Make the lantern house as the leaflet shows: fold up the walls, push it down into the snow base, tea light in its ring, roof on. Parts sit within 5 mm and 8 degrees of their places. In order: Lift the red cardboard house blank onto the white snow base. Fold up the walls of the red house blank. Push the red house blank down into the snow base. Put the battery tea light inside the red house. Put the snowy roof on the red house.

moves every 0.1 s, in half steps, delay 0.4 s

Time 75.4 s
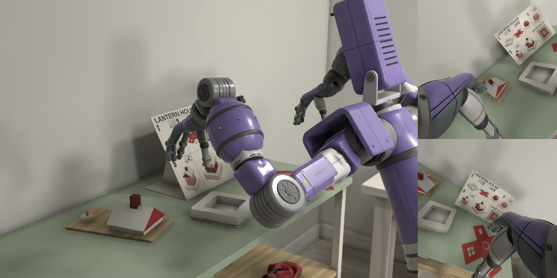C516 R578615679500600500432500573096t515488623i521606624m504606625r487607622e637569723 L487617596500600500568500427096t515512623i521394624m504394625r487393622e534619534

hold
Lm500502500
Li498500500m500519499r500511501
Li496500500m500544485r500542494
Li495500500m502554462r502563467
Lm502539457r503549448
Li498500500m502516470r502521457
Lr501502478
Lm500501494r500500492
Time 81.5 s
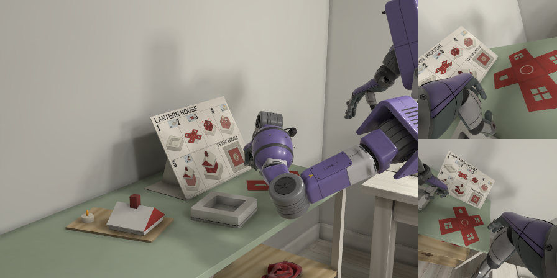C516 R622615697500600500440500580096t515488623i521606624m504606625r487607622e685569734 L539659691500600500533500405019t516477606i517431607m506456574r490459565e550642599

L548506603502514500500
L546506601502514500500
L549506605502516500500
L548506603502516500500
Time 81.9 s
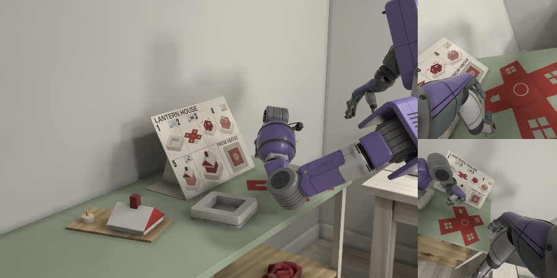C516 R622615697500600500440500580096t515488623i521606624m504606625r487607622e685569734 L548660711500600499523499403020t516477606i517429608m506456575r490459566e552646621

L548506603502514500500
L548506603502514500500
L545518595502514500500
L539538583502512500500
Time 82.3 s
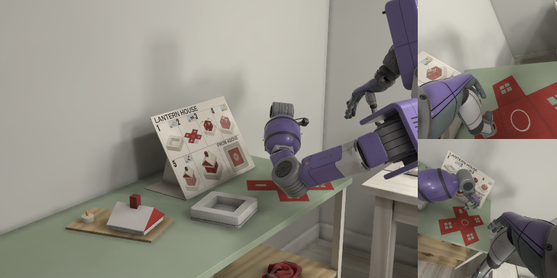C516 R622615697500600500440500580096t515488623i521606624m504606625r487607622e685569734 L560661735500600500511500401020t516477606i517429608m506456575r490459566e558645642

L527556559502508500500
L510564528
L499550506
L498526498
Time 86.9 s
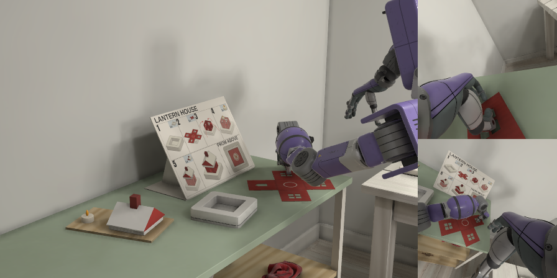C516 R622615697500600500440500580096t515488623i521606624m504606625r487607622e685570734 L572683761500600500498500400011t517472607i518436608m506456566r490459558e576645664

L425484465500462500500
L423492461500462500500
L426494457500462500500
L428494456498462500500
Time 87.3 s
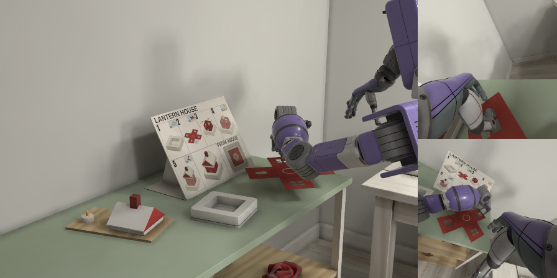C516 R622615697500600500440500580096t515488623i521606624m504606625r487607622e686569734 L567670759500600500508500400011t518472607i518437608m506456564r490458556e571640663

L429494454498462500500
L429494450500462500500
L432494446500462502500
L432494444500462502500e475498465
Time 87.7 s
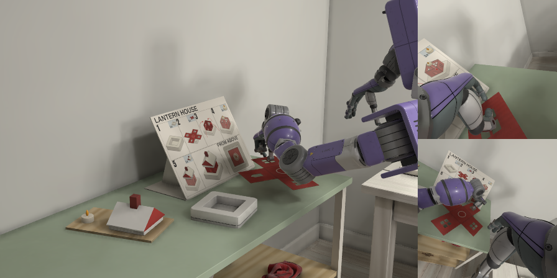C516 R622615697500600500440500580096t515488623i521606624m504606625r487607622e685569735 L551667751500600501535500406011t518472607i518437608m506455563r490457556e566640657

L435494441498462500500
L437494439498462500500
L439494437500462500500
L440494433500462500500
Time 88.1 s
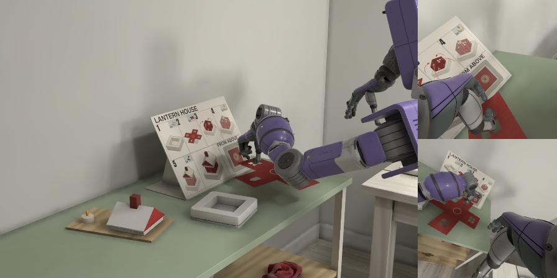C516 R622615697500600500440500580096t515488623i521606624m504606625r487607622e685569735 L536666741500600500559500420011t518472607i518437608m506455563r490457556e561641650

L444494432500462500500
L447494430500462500500
L451494431498464500500
L453494429498462500500
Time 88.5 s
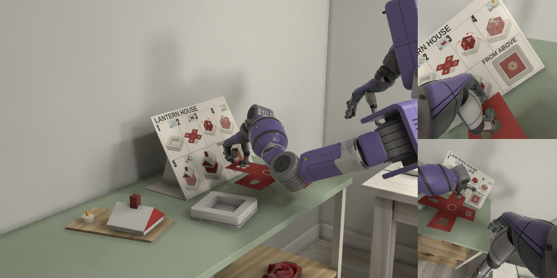C516 R622615697500600500440500580096t515488623i521606624m504606625r487607622e686570735 L521664726500600500582500442011t518472607i518437608m506455563r490457556e557641643

L456494426498462500500e485494465
L458494426500462500500
L460494424500462500500
L464494423500462500500
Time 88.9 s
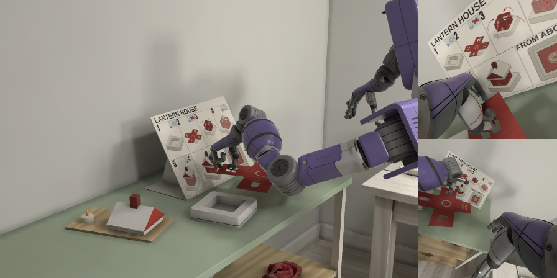C516 R622615697500600500440500580096t515488623i521606624m504606625r487607622e686570735 L509663711500600500594500467011t518472607i518437608m506455563r490457556e554642636

L468494422498462500500
L472494424498462500500
L474494423498462500500
L478494425500462500500
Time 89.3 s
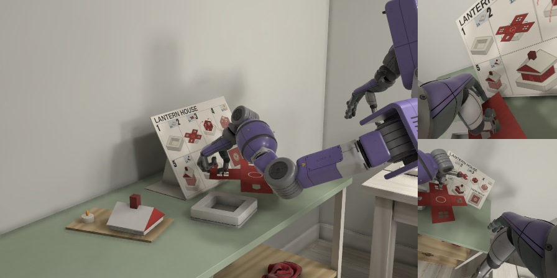C516 R622615697500600500440500580096t515488623i521606624m504606625r487607622e685570734 L501662695500600501600500495011t518472607i518437608m506455563r490457556e551641629

L482494426500462500500t499488494m500500499
L482492424498462500500
L486494425498462500500e493490470
L489494429500462500500e484466453
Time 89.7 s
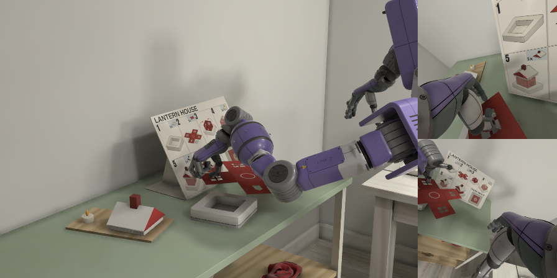C516 R622615697500600500440500580096t515488623i521606624m504606625r487607622e685570735 L495660679500600500598500522011t518472607i518437608m506455563r490457556e550641622

L493494432500462500500e476438437
L495492430498462500500e476424437
L497494431500462500500e484426441
L499494433500462498500e490432452
